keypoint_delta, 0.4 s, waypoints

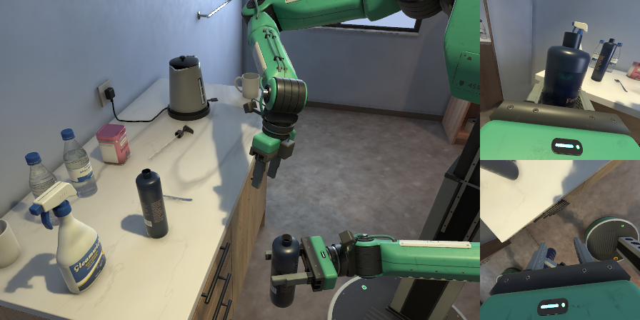R 56 523 657, -18 98 -7, 60 17 78, 56. L 70 629 481, -99 -1 -14, -14 1 99, 55. Camera 850, 0 58 81, 100 0 0

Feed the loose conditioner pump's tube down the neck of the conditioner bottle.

R491514601502492477450496502 L500499500501500495499501506
